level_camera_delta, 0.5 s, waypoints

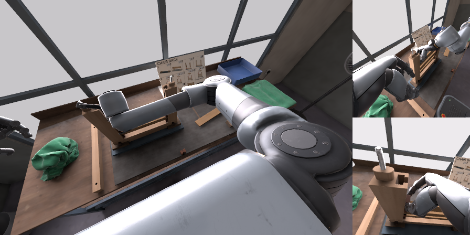R -309 453 321, -42 89 -15, -14 10 98, 7, tips 17 31 123, 25 62 124, 6 45 63, -14 43 56. L -437 298 128, 45 88 -13, -9 -10 -99, 18, tips 17 -22 124, 26 -71 125, 6 -44 75, -13 -40 67. Base. Head -24 55. Camera 741, 0 82 57, 100 0 0

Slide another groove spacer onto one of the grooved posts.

R499502501500500500498t500499500i500501500m500499501r500500500 L499500501500500500501t500500500i500499500m500500499r500500500 B500500500
